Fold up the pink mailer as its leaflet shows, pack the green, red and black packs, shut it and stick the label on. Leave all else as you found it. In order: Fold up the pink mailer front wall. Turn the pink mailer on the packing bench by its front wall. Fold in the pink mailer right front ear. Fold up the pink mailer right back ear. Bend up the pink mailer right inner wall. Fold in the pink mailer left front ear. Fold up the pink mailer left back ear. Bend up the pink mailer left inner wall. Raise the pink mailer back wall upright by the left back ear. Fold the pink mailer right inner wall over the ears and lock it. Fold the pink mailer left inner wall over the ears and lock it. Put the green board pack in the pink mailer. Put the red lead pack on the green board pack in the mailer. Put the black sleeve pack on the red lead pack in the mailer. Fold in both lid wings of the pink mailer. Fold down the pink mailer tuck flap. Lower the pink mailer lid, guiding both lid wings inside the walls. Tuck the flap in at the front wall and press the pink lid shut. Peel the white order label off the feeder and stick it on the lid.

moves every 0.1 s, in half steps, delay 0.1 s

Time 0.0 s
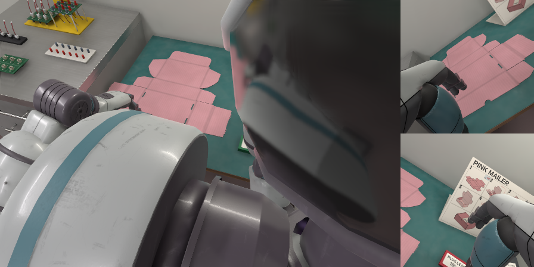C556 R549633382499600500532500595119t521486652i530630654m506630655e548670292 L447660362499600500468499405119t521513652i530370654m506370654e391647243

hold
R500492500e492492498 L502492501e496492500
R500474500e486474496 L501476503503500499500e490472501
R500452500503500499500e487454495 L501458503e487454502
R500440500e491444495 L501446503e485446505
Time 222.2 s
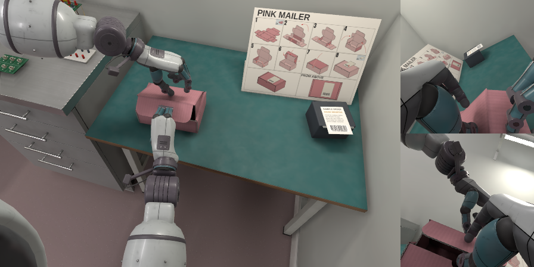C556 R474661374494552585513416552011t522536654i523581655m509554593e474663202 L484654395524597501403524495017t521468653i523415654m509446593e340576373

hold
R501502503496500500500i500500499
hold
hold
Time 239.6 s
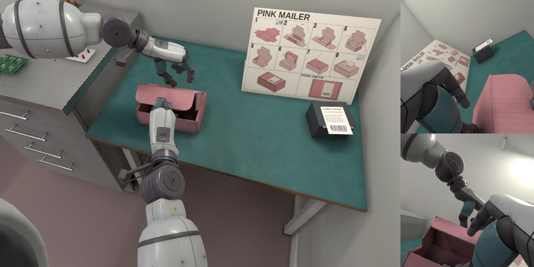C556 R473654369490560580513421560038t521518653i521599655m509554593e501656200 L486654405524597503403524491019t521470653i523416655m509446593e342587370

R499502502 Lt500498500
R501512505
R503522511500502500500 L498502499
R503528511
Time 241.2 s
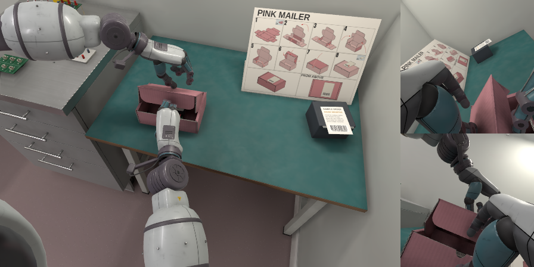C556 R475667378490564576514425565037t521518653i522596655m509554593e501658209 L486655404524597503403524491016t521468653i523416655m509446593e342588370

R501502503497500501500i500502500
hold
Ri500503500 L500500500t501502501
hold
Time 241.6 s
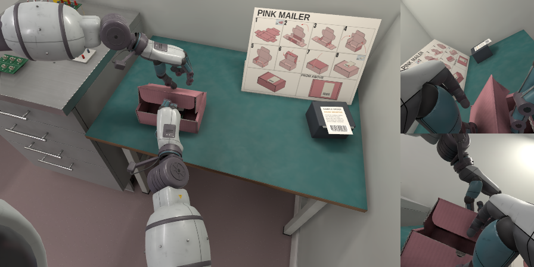C556 R475667378490565576514426566037t521518653i522596654m509554593e502658209 L486655404524597503403524491016t521468653i523416655m509446593e342588370

R498504499497500501500i499504500 L497504498
R498506496 L494506494500502500500t502502500
R497510493495502501500i499504500 L495510492
R498512492 L495510492
R498512492495500501500 L498512492t502505501
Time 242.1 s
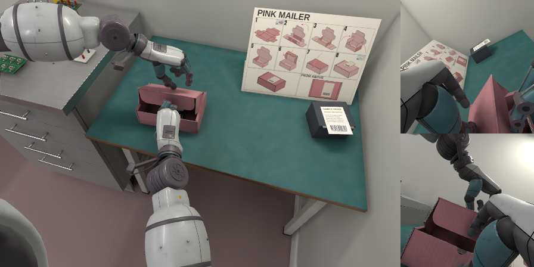C556 R475668377490567574515428567038t521518653i521597654m509554593e502658209 L485656403524597503403524492014t520466653i523416655m509446593e341589369

R499512490i500504500 L498512492t503505501
R499510490495500501500 L500512493t503506501
R497510489495500501500 L497512493
R498506492495500501500 L497512493t503506501
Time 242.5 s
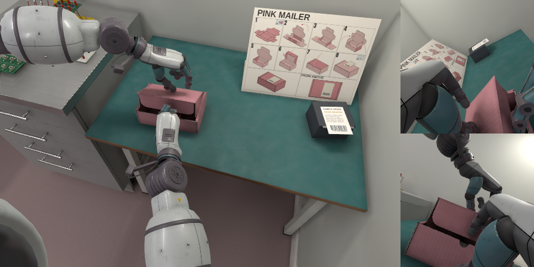C556 R474671375489569571516430570038t522518653i521599654m509554593e504656207 L485658402524597503403524492015t520466653i523416655m509446593e340590369

R496506491i500503501 L497514493t504507502
R496502484497500501500 L500514493
R495496474e508490479 L499514495
R497490463i500502500 L499514495t503507501
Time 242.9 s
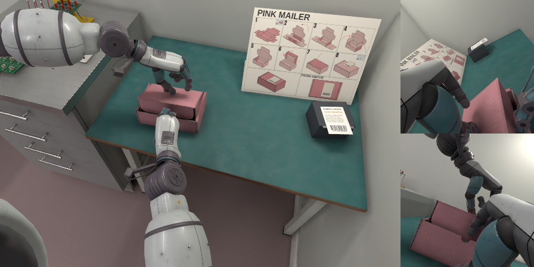C556 R474672372489571570516432572039t522518653i521599655m509554593e506655204 L484660401524597503403524492016t521468653i523416655m509446593e340591368

R498486457i500499500 L499514495
R500492469
R500496488i500497499
Lt502503500
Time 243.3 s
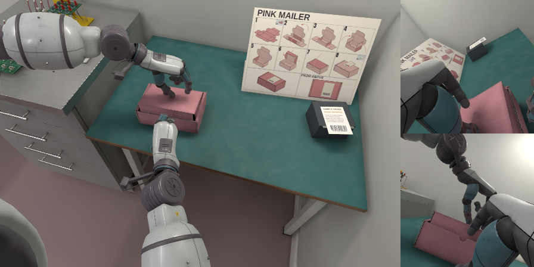C556 R473670365489571570516432571039t522518653i521600655m509554593e506653198 L484661400524597502403524492019t522471654i523416655m509446593e340591368

Lt501502500
Lt501501500
Lt500501500
R515490490501500498500t500503500i500497500 L499506497t500500501
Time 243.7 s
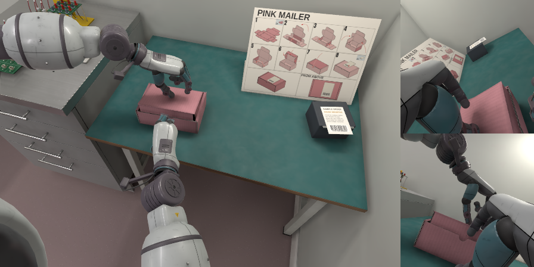C556 R473670365489571570516432572038t522518653i521598654m509554593e506653198 L484662400524597502403524492020t523471653i523416655m509446593e340591368

R544476473504502498500t500507500i500493500 L497514493t499500500
R572468462504504498500t500510500i501490500 L496520491t499499500
R586470458505504496500t500511500i501489500 L499520490
R595476466505504496500t500505500i501495500 L500518493e499504497
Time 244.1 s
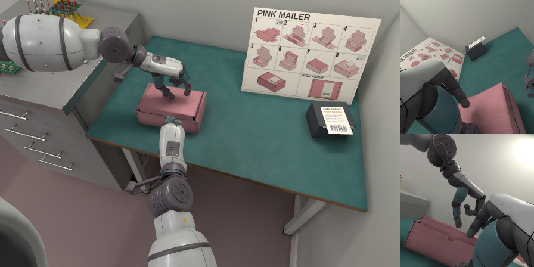C556 R484665359491570571516430570026t522525653i522590654m509554593e511647190 L484664399524597502403524492017t521469653i523416655m509446593e340593367

R603488476505504496500t500505499i500495499m500500499 L499520495e501504498
R611494482505506496500t500498500i500501500m499500500 L499518497
R612500483506506494500t500501501i500498501m499500500
R611500485506506494500t500502501m500500501 Lt502501501
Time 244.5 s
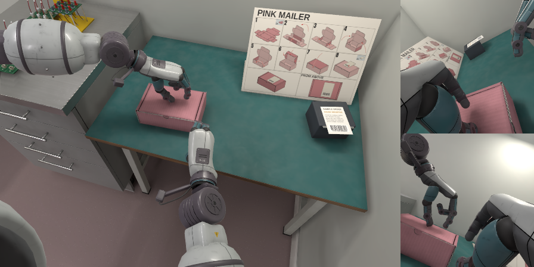C556 R506662354495567574516427567020t522530653i523585654m508554593e517641183 L483667398524597502403524492016t520468653i523416655m509446593e340593367

R611500485506506494500t500503500i500499500m501500500
R611500485506506494500t501515497i502486497m501500497
R610502484505506496500t500501500i500499500m500501500 Lt502502500
R610502484505506496500m500500501
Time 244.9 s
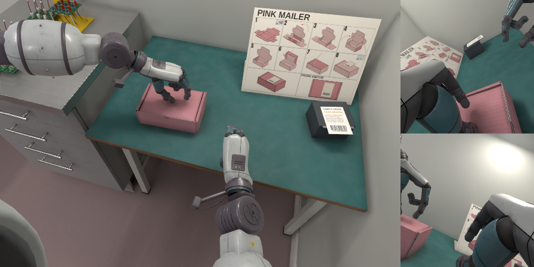C556 R529662351500564577515424563008t522538652i524578654m509554591e519638180 L483667398524597502403524492016t521468654i523416655m509446593e340593367

R611500485506506494500
R611500485506506494500
R611500485506506494500e503506511
R611500485506506494500
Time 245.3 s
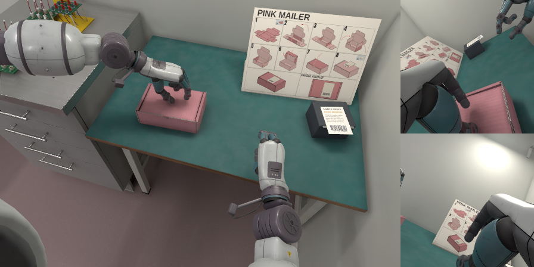C556 R553662347505561579514421560015t522533653i523583655m509554593e521637181 L483667398524597502403524492017t521468653i523416655m509446593e340593367

R611500485505506496500
R611498485505506496500
R611500485505506496500
R610502484506506494500
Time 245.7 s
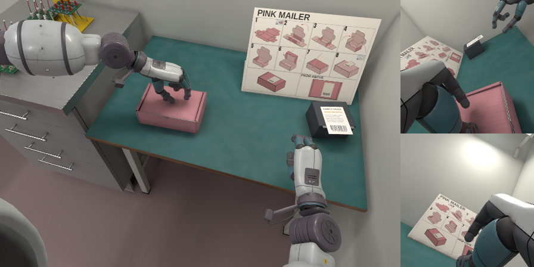C556 R576662344510558581514419556015t522533653i523583655m509554593e525637186 L483667398524597502403524492017t522468653i523416655m509446593e340594367

R610500484506506494500
R604504490505506496500 Lt501502501
R598506500505506496500e516512551
R581514516505506496500e511518560
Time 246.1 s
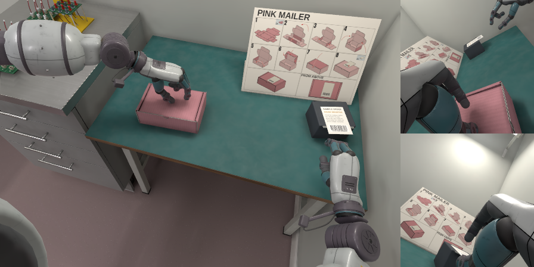C556 R599663342514554583513416553015t522533653i523583655m509554593e529638194 L483667398524597502403524492017t522468653i523416655m509446593e340593367

R558520535503506495500
R537524550503506495500 Lt501502500
R522524557
R510522546501504498500
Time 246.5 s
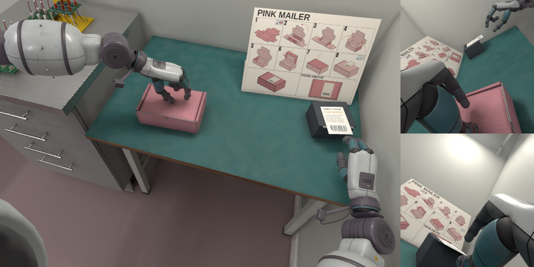C556 R611667349519550584512414549016t522533653i523583655m509554593e531642209 L483667398524597502403524492017t522468653i523416655m509446593e340593367

R504510524
hold
hold
hold
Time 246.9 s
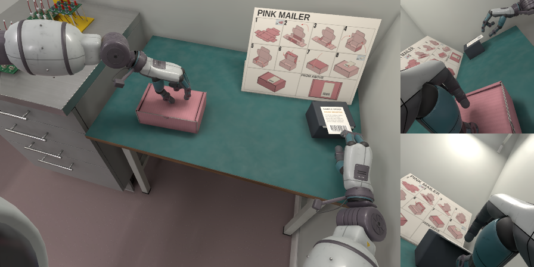C556 R612669354520550584512413549016t522533653i523583655m509554593e530643212 L483667398524597502403524492017t522468653i523416655m509446593e340593367

hold
Lt500502500
hold
R503500499
hold
Lt500502501
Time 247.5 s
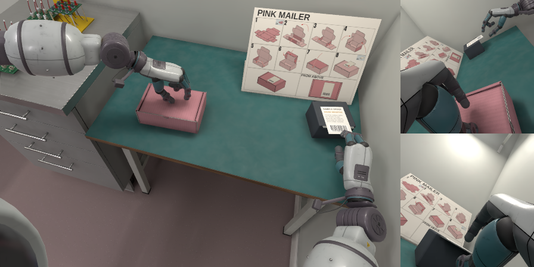C556 R612668354520550584512414549016t522533653i523583655m509554593e531643212 L483667398524597502403524492017t522468653i523416655m509446593e340594367

hold
R501502503t500503500i500498500 L500500500
R504502516t500506500i501495500 L500480500
R508500530 L499456502
R509498536t500505500i501495500 L491438511t500499500
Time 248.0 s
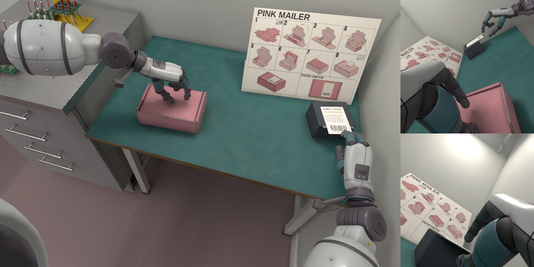C556 R612669356520550584512414549010t522536653i523580655m509554593e532643215 L483664398524597502403524492018t521470654i523416655m509446593e339592368

R508500530t500505500i500495500 L480442521e480466507
R506502529t500505500i500495500 L467452536e474470505
R507498527t499505500i500495500 L456458550e471478501
R504502516t500505500i501495500 L449468558e469488498
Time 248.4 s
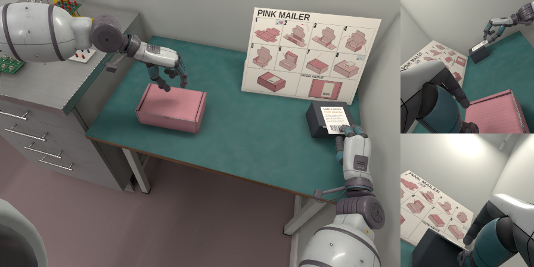C556 R614668363520550584512413549001t522542653i524574655m509554593e533643222 L479652403524597503403524492017t522469654i523416655m509446593e334586369

R500500507t500505500i501495500 L453472556e472490497
Rt500505500i501495500 L470482535
Rt500505500i501495500
Rt500502499i500498499
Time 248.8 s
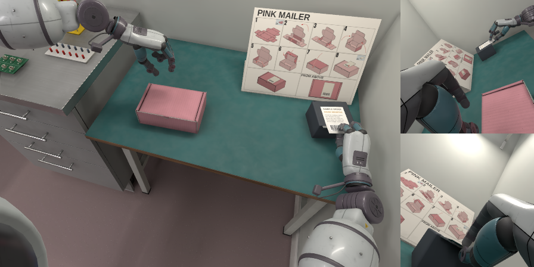C556 R614669364520550584512414549000t522547654i525569656m509554593e534643222 L470648413524597502403524492017t522469654i523416655m509446593e330584369

Rt500504498i500495498m500500498 L502500501
Rt500507497i501491497m500499496
Rt500508497i501490496 L500500500
Rm500500496
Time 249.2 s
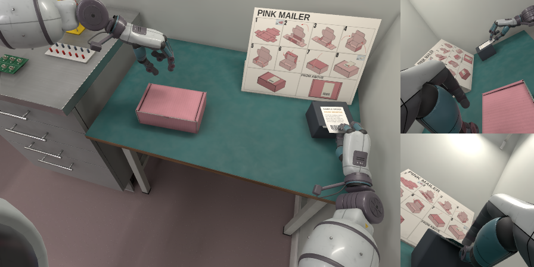C556 R614669364520550584512413549000t522549653i524569655m509554590e534643222 L471648413524597502403524492017t522469654i523416655m509446593e330584369

Rt501508498m500500496
Ri502490497m500500496
Rm500500496
Rt500506498m500500496
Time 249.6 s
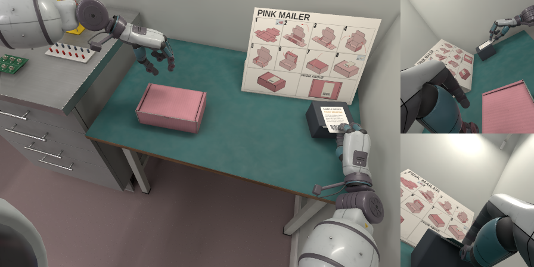C556 R614669364520550584512413549000t522550653i525569655m509554586e533643222 L471648413524597502403524492017t522469654i523416655m509446593e330584369

Rm500500496e487510511
Rm500500496e474520520
Rm500501497e469526524
Re468526525
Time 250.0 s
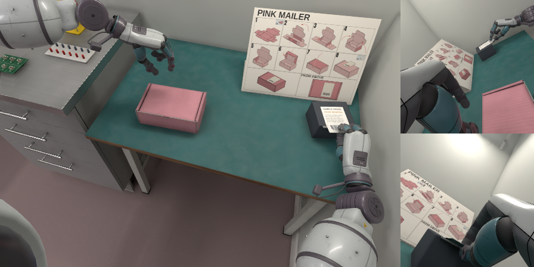C556 R615668364520550584512413549000t522550653i525568655m509554580e529646226 L471647413524597502403524492017t522469654i523416655m509446593e330584368

R497502501e467524527
Re467522532
R499502502500498500500e468522534
Re467522536
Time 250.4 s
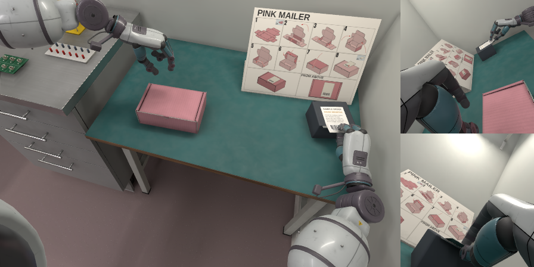C556 R615668364520550584512413549000t521550653i525568655m509555579e522651232 L471647413524597502403524492017t522469654i523416655m509446593e330584368

R499494502
R499482502e495502504
R501474503
R500466500
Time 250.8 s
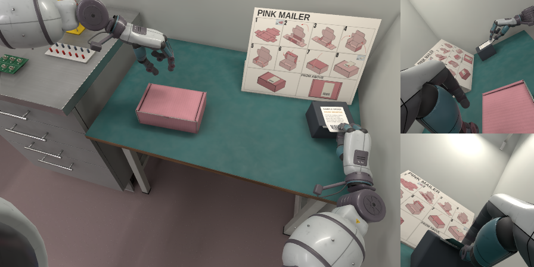C556 R615667365520550584511413549000t521550653i525567655m509555579e520652235 L471648413524597502403524492017t522469654i523416655m509446593e330584369

R501456498500498500500
R500448496
R498436487
R492430481t502507498m500501499
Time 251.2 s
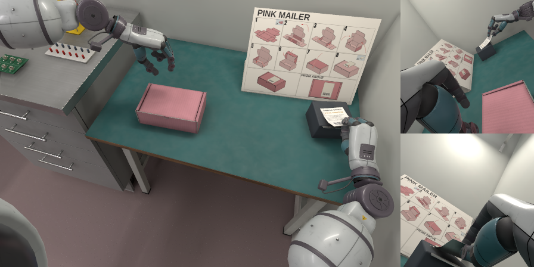C556 R615657364519550584511413549000t521550652i525566654m509555579e524650228 L471648413524597502403524492017t522469654i523416655m509446593e330584369

R475430480e508490444
R451436485502502501500e494496443
R427460498503504502500
R410480514503506502500
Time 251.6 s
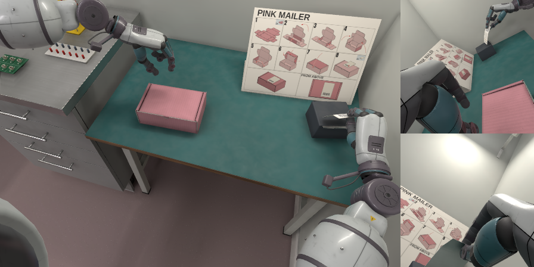C556 R608643361520550584512413549000t521551652i525566654m509556579e524648216 L471648412524597502403524492017t522469654i523416655m509446593e330584369

R400502524503506502500
R399506528503506502500
R399508528505504503500
R400506527505504503500
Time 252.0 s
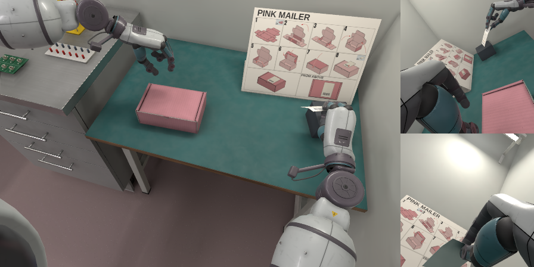C556 R587643365523549584516413546000t521551652i525566654m509556579e517651210 L471648413524597502403524492017t522469654i523416655m509446593e330584369

R399510525503504502500
R397508527503504502500
R397508527503504502500
R397508527503504502500e465516500
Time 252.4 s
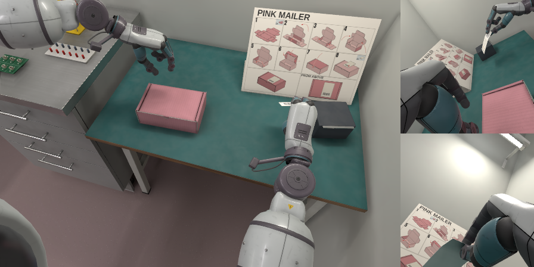C556 R566644371525547585519412543000t521551652i525566654m509556579e510654208 L471648412524597502403524492017t522469654i523416655m509446593e330584369

R400506527503504502500e465516504
R400506527503504502500e457520509
R399508525503506502500e446526517
R397508527503506502500e437528520
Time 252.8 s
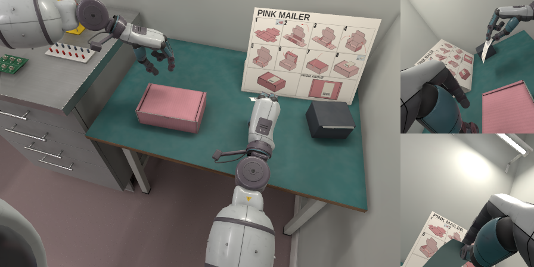C556 R545645376527545585522411540000t521551652i525566654m509556579e501658210 L471648412524597502403524492017t522469654i523416655m509446593e330584369

R397506527503504502500e426530526
R397504527503504502500e418528528
R397510527502504504500e429522525
R397506527503504502500e446516524
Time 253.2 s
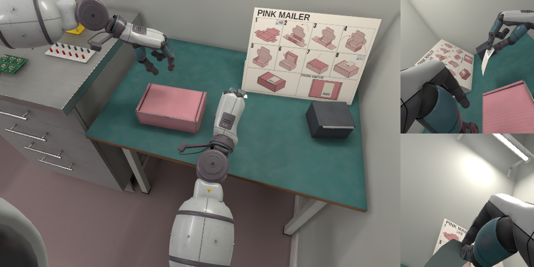C556 R524647382531544585526411537000t521551652i525566654m509556579e486664216 L471648412524597502403524492017t522469654i523416655m509446593e330584369

R400506527503504502500e485506521
R399508525503506502500e503502523
R400506527503506502500e498504531
R399508525502506504500e491506534
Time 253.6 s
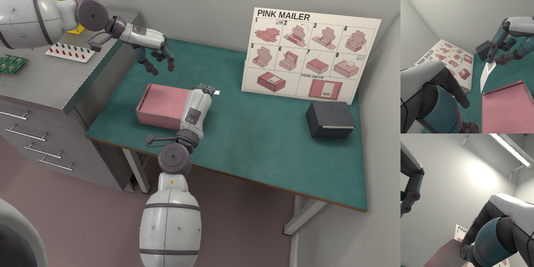C556 R503647387534541585529410533000t521551652i525566654m509556579e482665221 L471647413524597502403524492017t522469654i523416655m509446593e330584369

R399508525501504503500e501504540
R402504528502504501500e503502546
R433506518502504501500e503502534
R473504507
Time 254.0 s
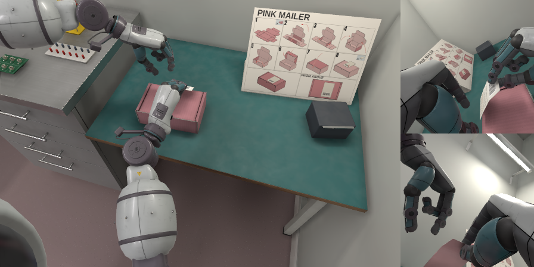C556 R482648393536541584531410530000t521551652i525566654m509556579e482666229 L471647413524597502403524492017t522469654i523416655m509446593e330584369

hold
Rt503507498
hold
hold
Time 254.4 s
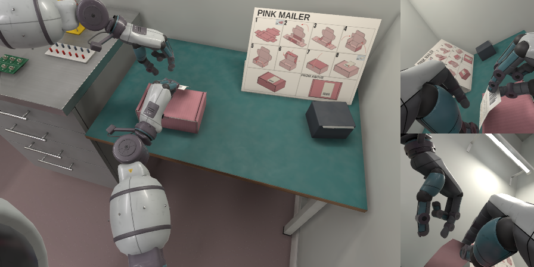C556 R481649393536541584532410530000t522551653i525566654m509556579e482666229 L471647412524597502403524492017t522469654i523416655m509446593e330584369

R500518496
R499532490 L504500500
R499538483 L525506494
R498532480 L545512487
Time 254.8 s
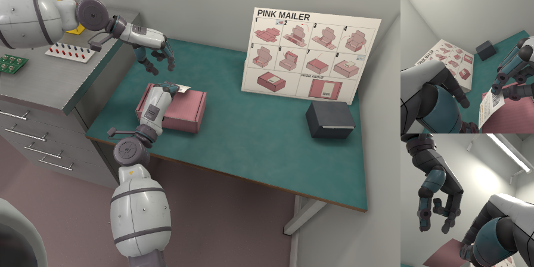C556 R481653392536541584532410530000t522551653i525566654m509556579e483666227 L471648413524597502403524492017t522469654i523416655m509446593e331585369

R498532480 L557516483
R498530485 L559516484500498500500e547504507
R497528486 L555518486e545504506
R498526487 L547522488e543508502
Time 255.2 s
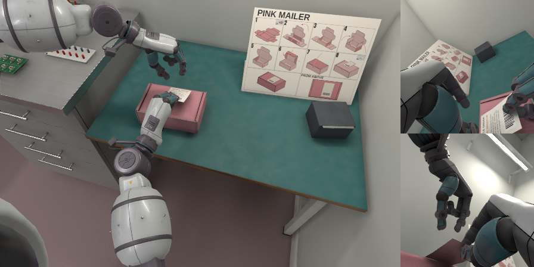C556 R480659388536541584532410530000t522551653i525566654m509556579e484665224 L483651409524597502403524491017t522469654i523416655m509446593e341586370

R497526489 L534530490e533516499
R498522492 L521534496e524518496
R497516493 L511542497e516522493
R499506497 L503540499e509522493
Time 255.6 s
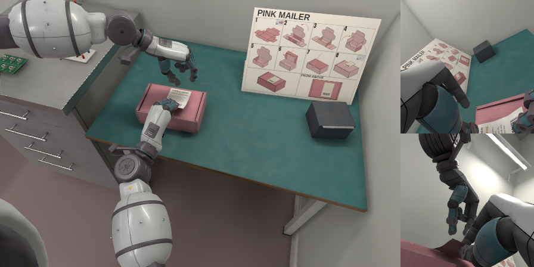C556 R480664386536541584532410530000t522551653i525566654m509556579e485665222 L489658407524597502403524491017t522469654i523416655m509446593e347590369

L500534500e504518493
L498530499e504516493
L499522502e503512495
L500520500e503512495
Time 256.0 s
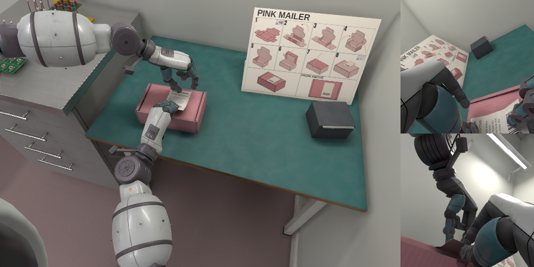C556 R480664386536541584532410530000t522551653i525566654m509556579e485665222 L489664408524597502403524491017t522469654i523416655m509446593e348593368

L501516498e502510497
Le500502500
hold
hold
